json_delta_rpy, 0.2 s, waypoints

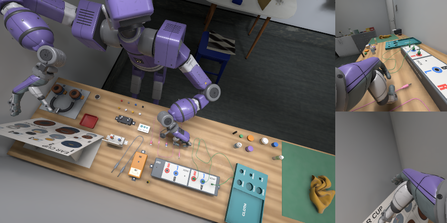R 529 -230 388, 73 27 -63, 44 -89 12, 96, tips 15 -12 123, 21 106 124, 4 106 125, -13 107 122. L 429 377 48, 39 10 -92, 12 -99 -6, 10, tips 17 -29 106, 18 -65 108, 6 -43 74, -10 -41 66. Base. Camera 615 303 961, -38 -6 -92, -27 96 5

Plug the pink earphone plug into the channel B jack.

{"right": {"position": {"x": 0.0, "y": 0.1, "z": -0.2}}, "left": {"position": {"x": 1.5, "y": -1.1, "z": -6.3}, "rotation": {"roll": -3.1, "pitch": -1.7, "yaw": 2.9}, "grip": 0.11, "thumb": {"thumb_x": 0.0, "thumb_y": -0.1, "thumb_z": 0.0}, "index": {"index_x": 0.0, "index_y": 0.3, "index_z": -0.1}, "middle": {"middle_x": -0.3, "middle_y": 0.0, "middle_z": 0.4}, "ring": {"ring_x": 0.0, "ring_y": 0.0, "ring_z": 0.1}}}
